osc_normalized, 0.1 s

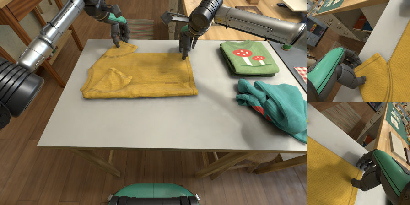R 645 -121 876, -4 0 -100, 100 0 -4, 36, tips 15 21 125, 21 72 125, 4 72 125, -13 73 122, -27 74 109. L 721 140 875, -3 3 -100, -85 53 4, 36, tips 15 -22 124, 21 -72 125, 4 -72 125, -13 -73 122, -28 -75 109. Base. Head 0 46. Camera 151 0 1241, 56 0 -83, 0 -100 0

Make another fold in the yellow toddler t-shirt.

[0.000, -0.004, 0.001, 0.000, 0.000, 0.000, 0.22, 0.000, 0.000, 0.000, 0.000, 0.000, 0.000, 0.000, 0.000, 0.000, 0.000, 0.000, 0.000, 0.000, 0.000, 0.000, 0.000, 0.000, 0.000, 0.000, 0.000, 0.000, 0.25, 0.000, 0.000, 0.000, 0.000, 0.000, 0.000, 0.000, 0.000, 0.000, 0.000, 0.000, 0.000, 0.000, 0.000, 0.000, 0.000, 0.000, 0.000, 0.000, 0.000]
